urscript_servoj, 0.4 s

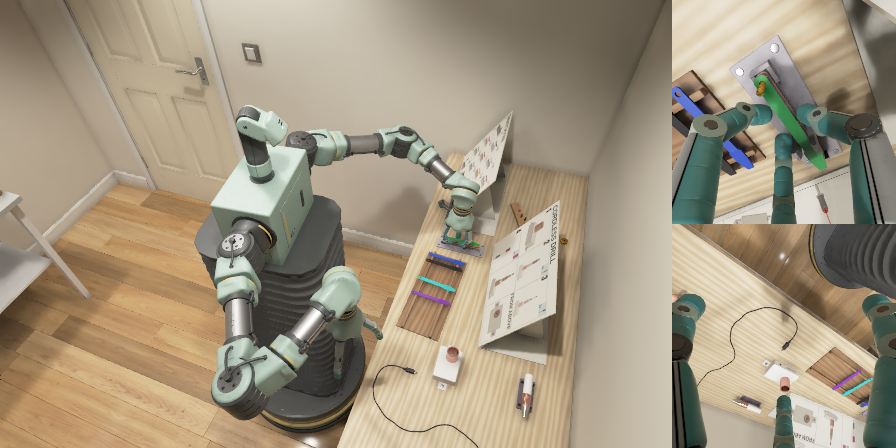R joints 100 67 -82 133 -119 124 114, 343 -302 1067, 0 0 -100, 0 100 0, 142, tips 0 -82 147, 71 41 147, -71 41 147. L joints 72 42 -86 79 -130 96 92, 556 301 838, 0 0 -100, 11 99 0, 26, tips 0 22 147, 18 -11 146, -17 -11 146. Torso joints 394. Base. Camera 560 -822 2101, -26 63 -73, 95 30 -8
servoj([1.7376, 1.1742, -1.4300, 2.3204, -2.0745, 2.1616, 1.9918]) # right
rq_move(0) # right
set_thumb([0.000, -0.082, 0.147]) # right
set_index([0.071, 0.041, 0.147]) # right
set_middle([-0.071, 0.041, 0.147]) # right
servoj([1.2596, 0.7394, -1.4978, 1.3742, -2.2768, 1.6673, 1.5990]) # left
rq_move(208) # left
set_thumb([0.000, 0.022, 0.147]) # left
set_index([0.018, -0.011, 0.146]) # left
set_middle([-0.017, -0.011, 0.146]) # left
set_torso([0.394])
set_base([0.000, 0.000, 0.0000])

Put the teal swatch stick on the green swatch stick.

servoj([1.2940, 0.7482, -1.5012, 1.3998, -2.2729, 1.7033, 1.5975]) # left
rq_move(207) # left
set_thumb([0.000, 0.022, 0.146]) # left
set_middle([-0.018, -0.010, 0.146]) # left
